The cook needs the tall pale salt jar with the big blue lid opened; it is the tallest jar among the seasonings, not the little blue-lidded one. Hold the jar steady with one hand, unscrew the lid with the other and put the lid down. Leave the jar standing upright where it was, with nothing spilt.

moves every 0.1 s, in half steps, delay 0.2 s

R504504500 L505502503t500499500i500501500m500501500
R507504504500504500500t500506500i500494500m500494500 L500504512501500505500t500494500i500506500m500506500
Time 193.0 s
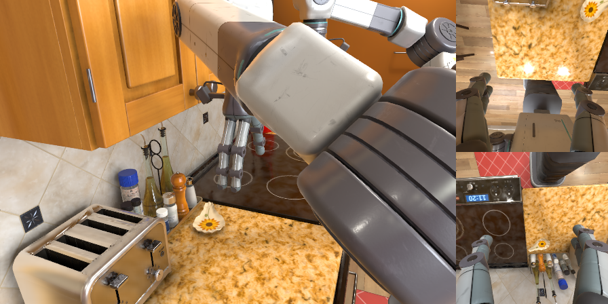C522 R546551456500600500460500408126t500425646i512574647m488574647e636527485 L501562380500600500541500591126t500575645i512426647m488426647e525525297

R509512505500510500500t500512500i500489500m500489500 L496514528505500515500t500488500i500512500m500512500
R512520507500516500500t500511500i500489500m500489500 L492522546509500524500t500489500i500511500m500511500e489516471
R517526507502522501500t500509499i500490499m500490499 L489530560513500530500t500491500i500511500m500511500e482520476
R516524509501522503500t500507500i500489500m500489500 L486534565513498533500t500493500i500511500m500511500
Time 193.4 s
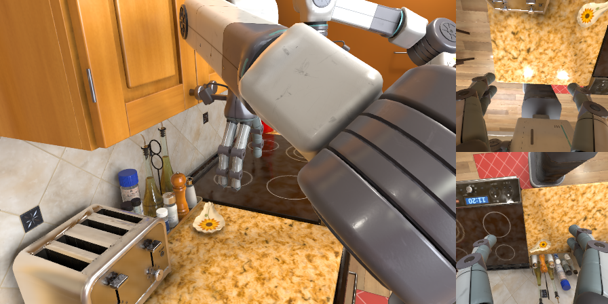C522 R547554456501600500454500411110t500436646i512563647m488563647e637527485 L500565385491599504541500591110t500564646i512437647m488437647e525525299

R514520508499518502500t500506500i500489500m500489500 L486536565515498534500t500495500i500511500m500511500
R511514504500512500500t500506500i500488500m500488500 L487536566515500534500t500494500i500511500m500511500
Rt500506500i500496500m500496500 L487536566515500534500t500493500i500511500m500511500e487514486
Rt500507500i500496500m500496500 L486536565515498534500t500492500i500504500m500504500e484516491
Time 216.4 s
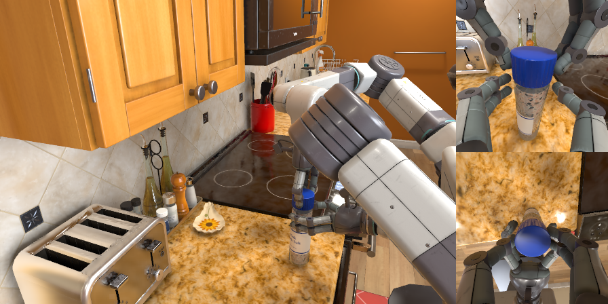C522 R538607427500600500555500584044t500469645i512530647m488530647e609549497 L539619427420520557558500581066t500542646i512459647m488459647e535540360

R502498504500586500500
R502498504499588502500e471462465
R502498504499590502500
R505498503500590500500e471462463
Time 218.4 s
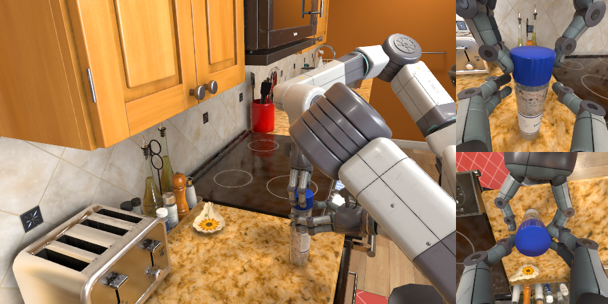C522 R537606427501600500453500412044t500469645i512530647m488530647e614535490 L539619427420520557558500581066t500542646i512459647m488459647e535540360

R504500505 Lt500497500i500503500m500503500
R506500506 L503498502t500495500i500505500m500505500
R506502506 Li500505500
Lt500495500i500505500m500505500
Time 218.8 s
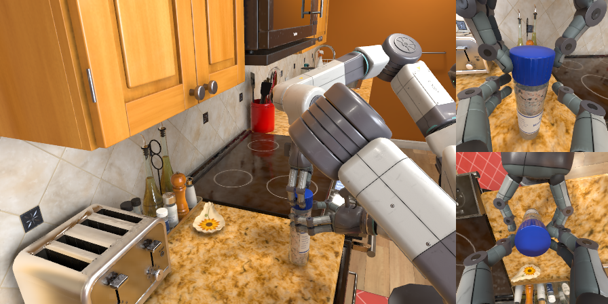C522 R537607427501600500452500412044t500469645i512530647m488530647e614535490 L539619427420520557558500581065t500541646i512459647m488459647e535540360

Lt500495500i500505500m500505500
L501502503t500494500i500505500m500505500
Lt500494500i500505500m500506500
Lt500494500i500505500m500506500
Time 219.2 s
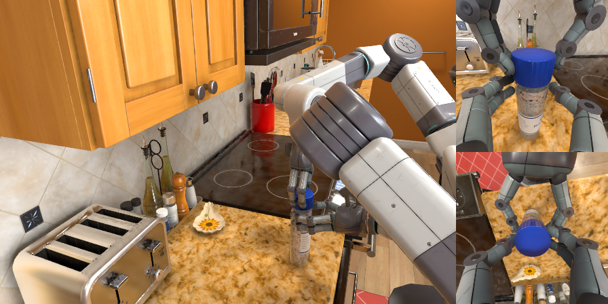C522 R538607428500600500452500412044t500469645i512530647m488530647e614536490 L539618427420520557558500581051t500534646i512466647m488466647e535540360

Lt500499500i500505500m500506500
Lt500490497i500506498m500507498
Lt500474491i500518495m500518495
R502502504 L502504504t500460481i500529490m500529489
R502502504500488500500 Lt500458478i500532488m500532487
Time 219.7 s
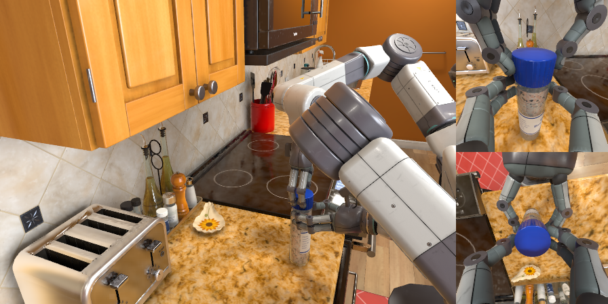C522 R538607428501600500452500412044t500469645i512530647m488530647e614536490 L539618427420520557558500581044t500531646i512470647m488470647e535540360

R502502504500474500500e459494479 Lt500458479i500533488m500533487
R501502505500464500500
R501500505502458501500 Li500532489
R502502504502452501500 Lm500531489
